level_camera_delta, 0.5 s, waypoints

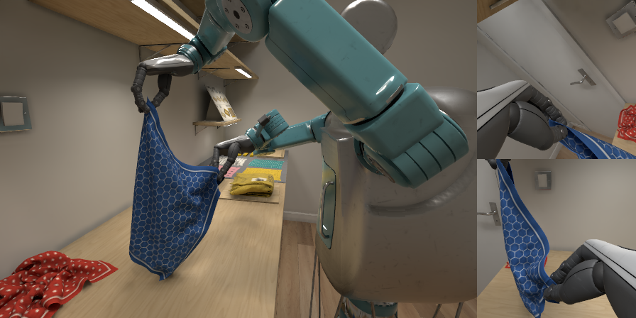R -55 184 616, -30 75 -59, -91 -5 41, 0, tips 15 39 126, 20 51 126, 3 50 126. L -199 8 528, -23 95 -22, 67 32 67, 0, tips 15 -42 123, 21 -55 125, 4 -52 124. Base. Camera 1220, 0 22 98, 100 -1 0

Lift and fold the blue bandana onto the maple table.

R572439523542524474500t502519493i499488495m501495498 L529551460515496485501t501492497i500507498m500501500
